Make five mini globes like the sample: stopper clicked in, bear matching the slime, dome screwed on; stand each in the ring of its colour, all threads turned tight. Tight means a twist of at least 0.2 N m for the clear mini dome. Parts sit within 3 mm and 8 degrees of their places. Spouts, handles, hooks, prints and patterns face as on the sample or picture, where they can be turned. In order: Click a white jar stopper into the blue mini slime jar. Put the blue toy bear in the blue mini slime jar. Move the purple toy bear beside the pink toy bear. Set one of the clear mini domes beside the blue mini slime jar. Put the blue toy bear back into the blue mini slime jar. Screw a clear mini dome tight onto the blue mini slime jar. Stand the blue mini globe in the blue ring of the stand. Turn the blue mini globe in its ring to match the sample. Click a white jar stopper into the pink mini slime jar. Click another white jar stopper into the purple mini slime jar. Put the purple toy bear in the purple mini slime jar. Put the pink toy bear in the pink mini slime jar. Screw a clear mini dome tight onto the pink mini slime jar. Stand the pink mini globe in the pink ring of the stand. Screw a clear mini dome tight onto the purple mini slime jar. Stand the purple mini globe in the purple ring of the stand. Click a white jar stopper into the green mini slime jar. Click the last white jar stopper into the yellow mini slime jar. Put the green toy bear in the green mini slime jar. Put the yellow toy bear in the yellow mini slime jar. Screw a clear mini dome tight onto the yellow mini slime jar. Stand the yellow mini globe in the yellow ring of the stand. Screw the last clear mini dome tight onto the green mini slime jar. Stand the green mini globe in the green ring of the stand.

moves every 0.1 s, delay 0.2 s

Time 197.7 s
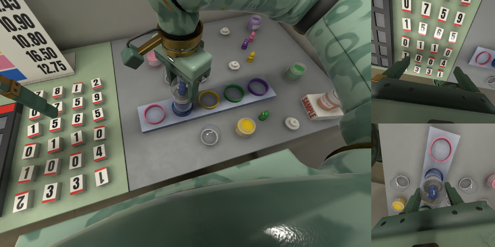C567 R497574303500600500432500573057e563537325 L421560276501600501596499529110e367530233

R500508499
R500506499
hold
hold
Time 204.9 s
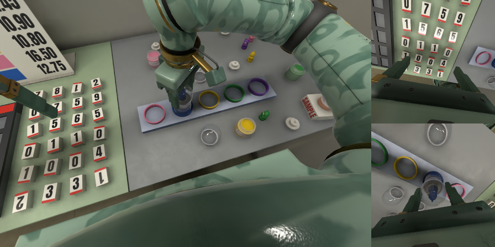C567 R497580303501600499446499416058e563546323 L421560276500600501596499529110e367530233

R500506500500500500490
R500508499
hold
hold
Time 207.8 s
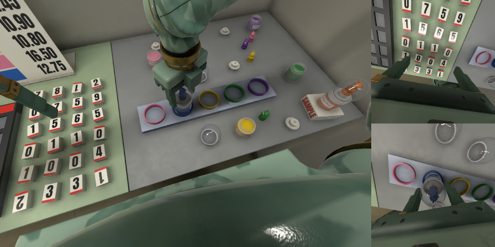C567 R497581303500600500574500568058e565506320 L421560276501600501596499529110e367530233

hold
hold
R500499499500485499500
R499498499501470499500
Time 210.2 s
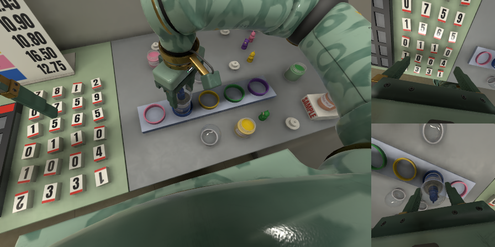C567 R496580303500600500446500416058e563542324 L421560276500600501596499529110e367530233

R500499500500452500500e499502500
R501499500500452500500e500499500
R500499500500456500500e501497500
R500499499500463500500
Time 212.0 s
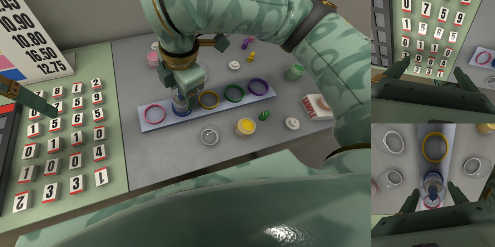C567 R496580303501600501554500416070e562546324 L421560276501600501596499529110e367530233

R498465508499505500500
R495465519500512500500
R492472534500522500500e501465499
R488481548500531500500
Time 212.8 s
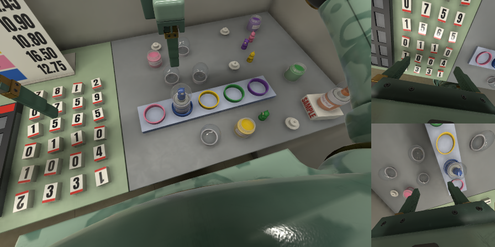C567 R491561323501600499513499401070e561525324 L421560276500600501596499529110e367530233

R487506550501532500500
R491505536501523500500
R495504521502514500500
hold
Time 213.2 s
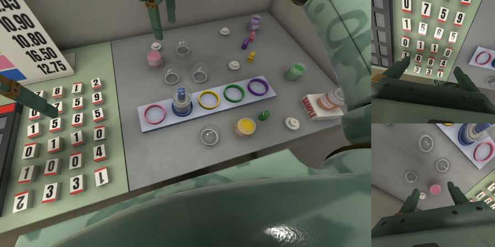C567 R485562349501600499458499409070e552523324 L421560276500600501596499529110e367530233

hold
hold
R500500500
hold
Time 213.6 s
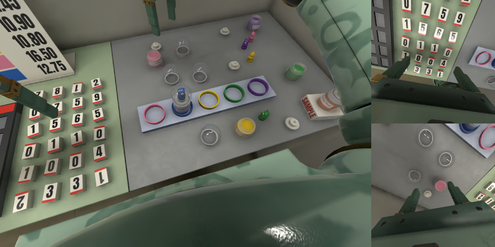C567 R484563353501600500450501413070e548523324 L421560276500600501596499529110e367530233

hold
B501497504
B505487516
B511475530
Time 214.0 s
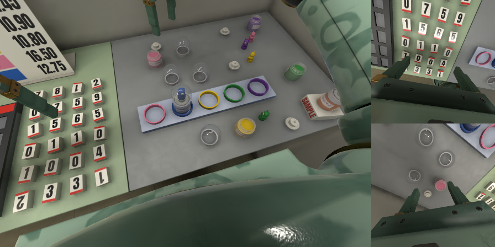C567 R484563353501600500450501413070e548523324 L421560276501600501596499529110e367530233

B515466541
B516465543
B513470537
B508481523
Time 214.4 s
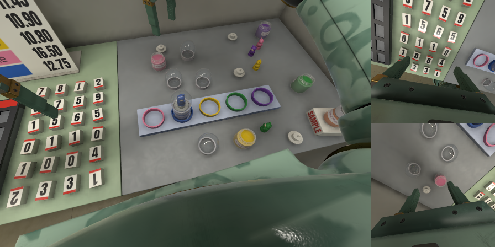C567 R484563353501600500450501413070e548523321 L421560276500600501596499529110e366530234

hold
hold
hold
hold
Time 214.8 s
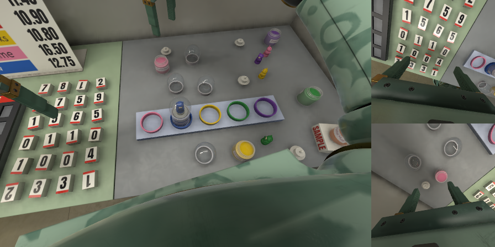C567 R484563353501600500450501413070e548523324 L421560276500600501596499529110e367530233

hold
R499504503500501500500
R498510507499502501500
R496520513499504501500
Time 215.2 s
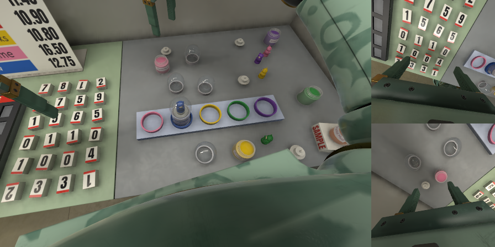C567 R484563353501600500450501413070e548523324 L421560276500600501596499529110e367530233

R496527519500506500500
R495532521500507500500
R495533522500507500500
R495533521501506500500
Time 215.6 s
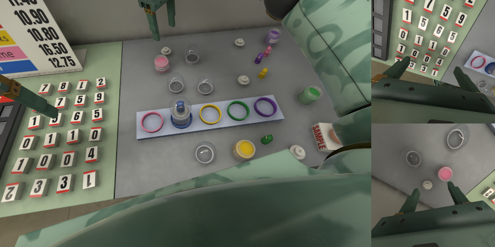C567 R483572359501600499445500417070e545528323 L421560276500600501596499529110e367530233

R496530519501506500500
R496523514501505501500
R497515509501503501500
R499506504
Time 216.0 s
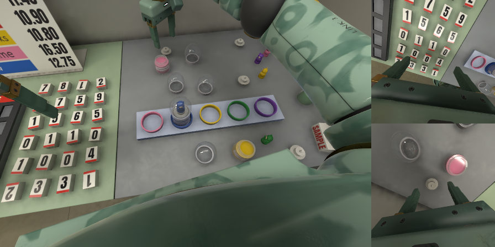C567 R481586368501600499437499422070e536536322 L421560276500600501596499529110e367530233

R500501501
hold
hold
R500510500500500500466
R501519500
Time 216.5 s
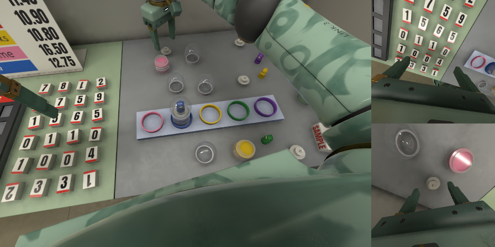C567 R480588369500600499436499423070e534538321 L421560276500600501596499529110e367530233

R501519500
R500512500
R500506499
hold
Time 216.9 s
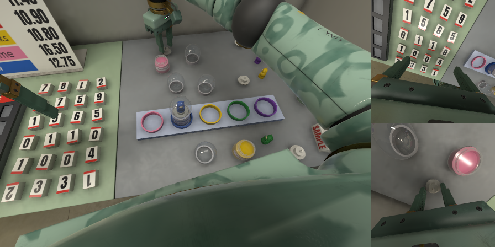C567 R481594369500600499436499423036e533541320 L421560276501600501596499529110e367530233

hold
R500499500
hold
hold
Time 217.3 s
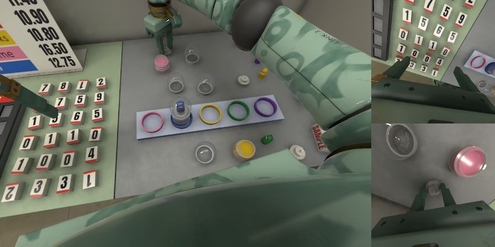C567 R480596369500600499436499423036e533542320 L421560276500600501596499529110e367530233

R500499500501500500464
hold
R501499499
hold
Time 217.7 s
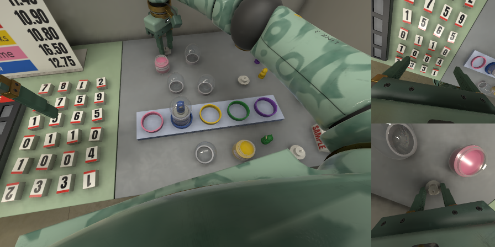C567 R480596370500600500436500423035e533542320 L421560276501600501596499529110e367530233

hold
R500494499
R500488498500502499500
R499479494500508499500
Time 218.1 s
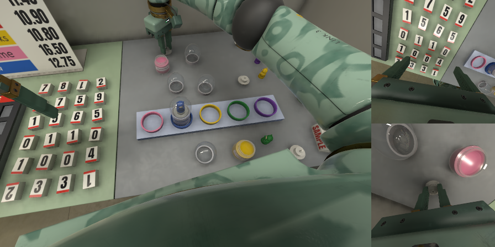C567 R481596370500600500436500423022e534542320 L421560276501600501596499529110e367530233

R498472488500514500500e510484504
R498468481500523500500e516480505
R499469475499530500500
R498476470499536500500
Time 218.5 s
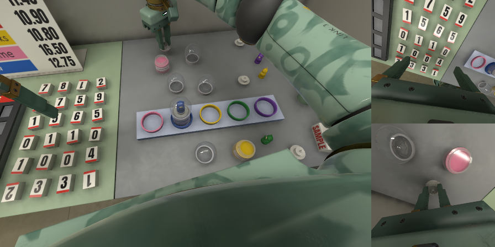C567 R480588367501600501428501430022e536538321 L421560276501600501596499529110e367530233

R497484468499539500500
R497492467499540500500
R497498468499538500500
R498501475499530500500
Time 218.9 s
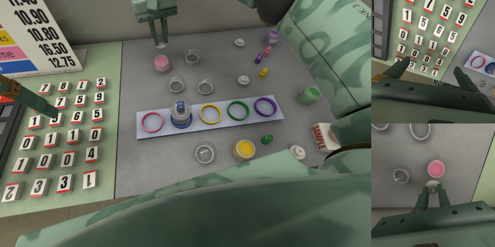C567 R479578356500600501404501472022e543530323 L421560276501600501596499529110e367530233

R498501483500521500500
R499500491500511500500
hold
hold
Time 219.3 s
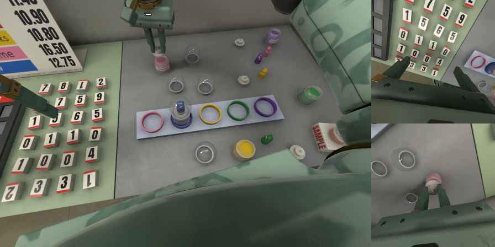C567 R478578346501600500401501515022e546526324 L421560276501600501596499529110e367530233

hold
R501506505
R502511510500500501500
R502513509
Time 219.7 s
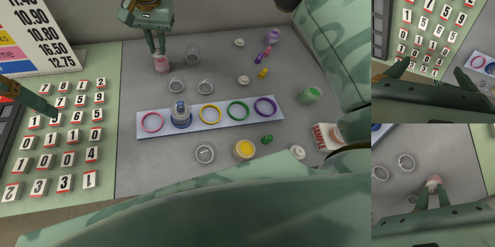C567 R478578345501600500402501518022e546525323 L421560276501600501596499529110e367530233

R501512504
R501512500
R500512499
R500512499
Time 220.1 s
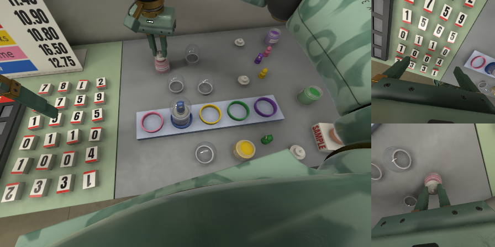C567 R478584348500600500402500518022e546529324 L421560276500600501596499529110e367530233

R500511500e499503500
R501514500
R501516500
R501517500
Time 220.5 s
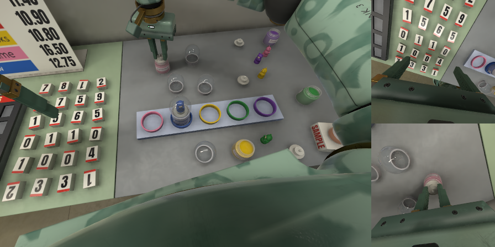C567 R478586349500600501402500518022e546531325 L421560276500600501596499529110e367531234

R501515500
R501509500
R501503500
R500501500
hold
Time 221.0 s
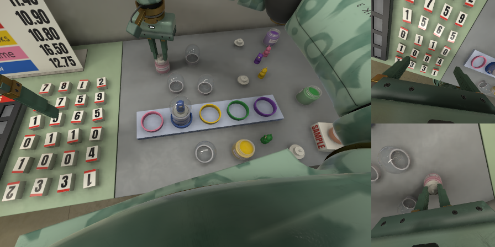C567 R478586349500600501402500518022e546530324 L421560276501600501596499529110e367530233

hold
hold
R501501499499500500515
hold
hold
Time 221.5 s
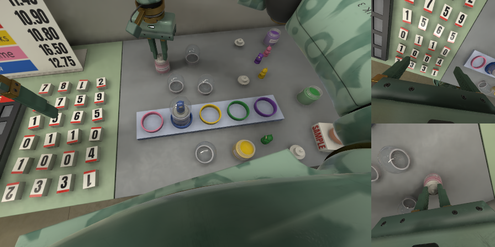C567 R478586348500600500402500518022e546530324 L421560276500600501596499529110e367530233

R500501500
R500500500
R500495500
R502488500501501500500
R509479503501506500500
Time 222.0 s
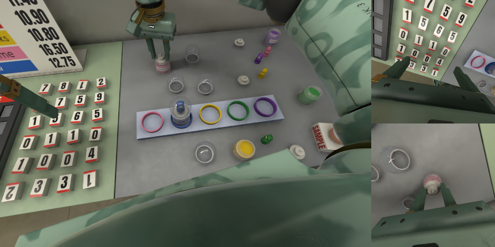C567 R478586348500600499402500518037e546530324 L421560276500600501596499529110e367530233

R518474507500512500500
R532477514499522500500
R545484520500530500500
R555490524500536500500
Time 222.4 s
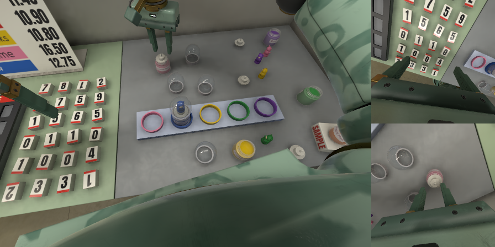C567 R482579350500600500404500527037e549525324 L421560276501600501596499529110e367530233

R558494525500538500500
R558499525499539500500
R557504525499538500500
R557509525500538499500e532498493
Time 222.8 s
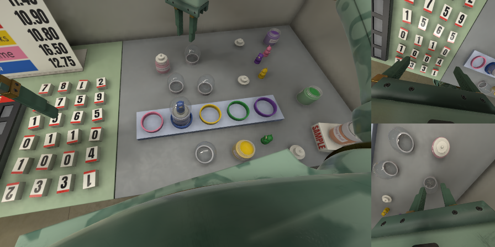C567 R503574359500600500428500569037e566520323 L421560276501600501596499529110e367530233

R557513524500538499500
R556516524500538500500
R556518524500537500500
R553519523500535499500
